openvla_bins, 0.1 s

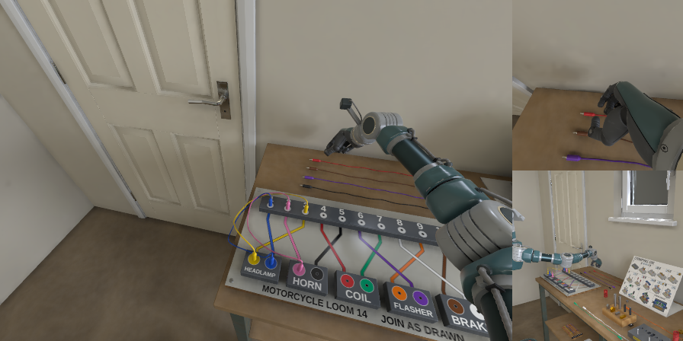R 240 -67 762, -56 54 63, 42 -47 78, 11, tips 18 28 106, 17 66 108, 6 43 74, -10 40 66, -22 40 59. Base. Camera 1391, 0 -72 -69

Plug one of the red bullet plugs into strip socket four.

128 131 131 128 128 128 30 128 128 128 128 128 128 128 128 128 128 128 128 128 128 128 128 128 128
